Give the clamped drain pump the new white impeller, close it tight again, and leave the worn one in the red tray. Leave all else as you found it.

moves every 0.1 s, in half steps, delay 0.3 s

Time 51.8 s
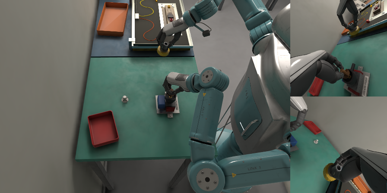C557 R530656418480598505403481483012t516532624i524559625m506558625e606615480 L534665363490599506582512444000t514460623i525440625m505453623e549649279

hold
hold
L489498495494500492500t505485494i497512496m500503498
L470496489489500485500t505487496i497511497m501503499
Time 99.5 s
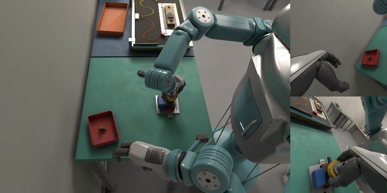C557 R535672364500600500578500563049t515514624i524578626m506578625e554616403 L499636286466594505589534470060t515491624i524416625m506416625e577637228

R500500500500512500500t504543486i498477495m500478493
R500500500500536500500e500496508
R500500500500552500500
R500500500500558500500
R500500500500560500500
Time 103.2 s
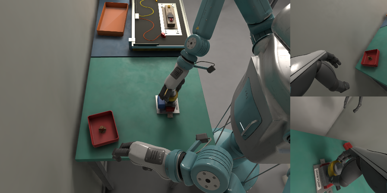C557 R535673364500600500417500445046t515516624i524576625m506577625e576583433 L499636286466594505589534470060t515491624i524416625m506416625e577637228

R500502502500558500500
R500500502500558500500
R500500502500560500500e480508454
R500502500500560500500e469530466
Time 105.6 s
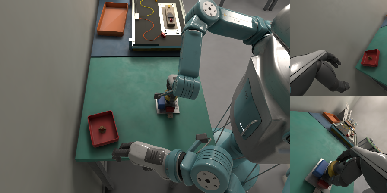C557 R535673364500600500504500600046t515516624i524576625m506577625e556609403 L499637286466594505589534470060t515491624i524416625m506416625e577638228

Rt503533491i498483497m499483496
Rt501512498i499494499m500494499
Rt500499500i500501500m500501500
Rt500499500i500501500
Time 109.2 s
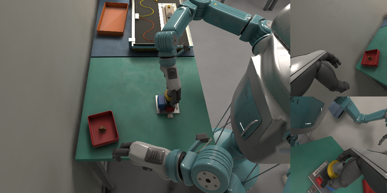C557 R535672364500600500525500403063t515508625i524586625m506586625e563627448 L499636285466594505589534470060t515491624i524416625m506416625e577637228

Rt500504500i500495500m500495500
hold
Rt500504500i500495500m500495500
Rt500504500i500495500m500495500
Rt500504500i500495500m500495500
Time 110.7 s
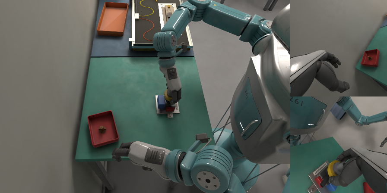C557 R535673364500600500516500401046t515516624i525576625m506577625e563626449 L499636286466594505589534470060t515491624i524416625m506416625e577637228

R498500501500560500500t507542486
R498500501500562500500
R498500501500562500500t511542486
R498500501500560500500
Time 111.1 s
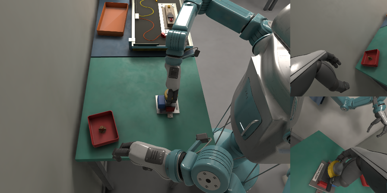C557 R535673364500600500479500402045t511516624i526576625m506577625e566622453 L499636286466594505589534470060t515491624i524416625m506416625e577637228

R495500503500562500500t515542485m499477492
R500500500500492500500
R500500500t519542485i494479494
hold
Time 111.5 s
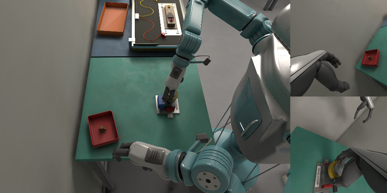C557 R535673364500600500437500423044t506517624i527574625m507577625e568615453 L499636285466594505589534470060t515491624i524416625m506416625e577637228

R502500499
Rt514542485i495477494
hold
R502500499500510500500
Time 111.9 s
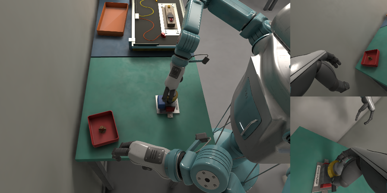C557 R535673364500600500449500414045t512516624i526576625m506577625e568616454 L499637286466594505589534470060t515491624i524416625m506416625e577637229

R502500499500520500500t515543485
R502500499500524498500
R502500500500524498500
R500500500500526500500
R502500500500526500500
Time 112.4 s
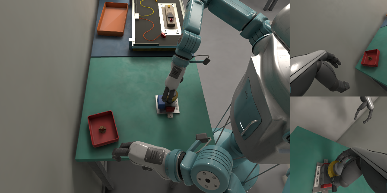C557 R535673364500600500445500417045t512516624i526576625m506577625e569615454 L499636286466594505589534470060t515491624i524416625m506416625e577637228

R500500500500526500500t516543484i495477494
R500500500502524500500
R500500502502520500500t519543484
R500500500500496500500
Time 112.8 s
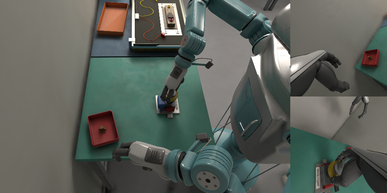C557 R535673364500600499432500427045t511516624i526575625m507578625e568614452 L499636285466594505589534470060t515491624i524416625m506416625e577637228

Rt522544483m498476492
hold
R500500500
hold
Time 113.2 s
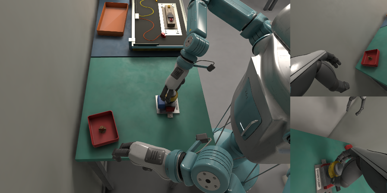C557 R535673363500600500429500429046t510516624i526575625m507578625e568614452 L499636285466594505589534470060t515491624i524416625m506416625e577637228

Rt514530493i496485497m499484496
Rt503507499i499496499m500496499
Rt497500500i501500500m501501500
Rt497499500i501501500m501502500
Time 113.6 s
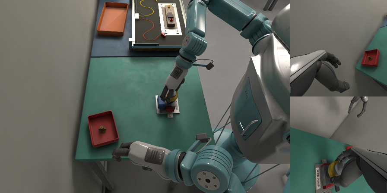C557 R535673364500600500431500427046t512516624i526575625m506578625e568614452 L499636286466594505589534470060t515491624i524416625m506416625e577637228

Rt499499500i500502500m500502500
Rt500498500i500502500m500502500
Rt501493499i499506500m500506500
Rt502492500i498509500m500509500
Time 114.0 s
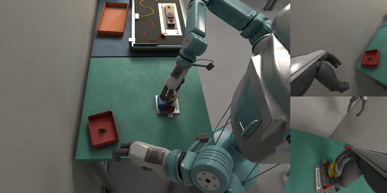C557 R535673364500600500430500429051t512513624i526578626m506580625e568614452 L499636286466594505589534470060t515491624i524416625m506416625e577637228

Rt502496500i498506500m500506500
Ri499502500m500501500
R500492500500504500500t501497500i500504500m500503500
R500472500500514500500t501492500i500509500m500508500
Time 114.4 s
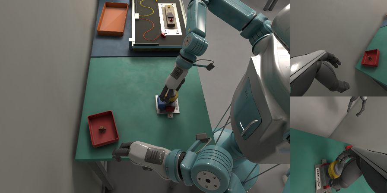C557 R535673364500600500429500429062t513508624i525584626m506586625e568614452 L499636286466594505589534470060t515491624i524416625m506416625e577637228

R501446502500526500500t501487500i500514500m500514500
R506420508500542502500t501484499i499515499m500515500e514446491
R516406520496554507500e528432494
R529408540492560517500i500504499e545432511
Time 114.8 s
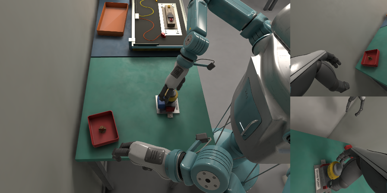C557 R535670364500600500426500433073t514503624i524590626m506591626e568613452 L499637286466594505589534470060t515491624i524416625m506416625e577637228

R542418555489562520500
R545426560485560521500
R540438555485554519500
R531454542488542514500
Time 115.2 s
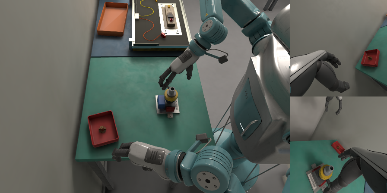C557 R539650370491600497405491469096t515488623i524606624m507606626e577597453 L499636285466594505589534470060t515491624i524416625m506416625e577637228

R520470527492528508500
R509486513
R503496503
R500500500500500500500
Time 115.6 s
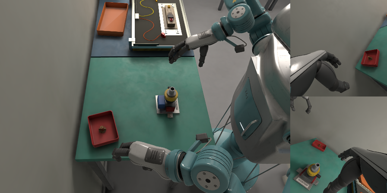C557 R546638379478597492403478503096t515487623i524606624m507606626e584592456 L499636286466594505589534470060t515491624i524416625m506416625e577637228

hold
hold
hold
hold
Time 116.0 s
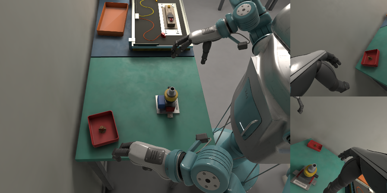C557 R547636381475597492403476509096t515487623i524606624m507606626e585591456 L499637286466594505589534470060t515491624i524416625m506416625e577637228

hold
hold
hold
hold
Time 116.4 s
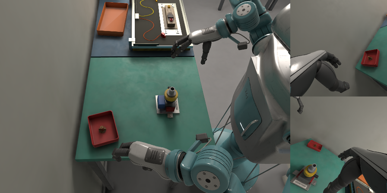C557 R547636381475597492403476509096t515487623i524606624m507606626e585591456 L499636286466594505589534470060t515491624i524416625m506416625e577637228

hold
hold
hold
hold
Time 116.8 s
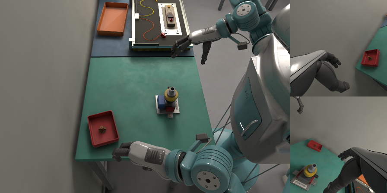C557 R547636381475597492403476509096t515487623i524606624m507606626e585591456 L499636286466594505589534470060t515491624i524416625m506416625e577637228

done
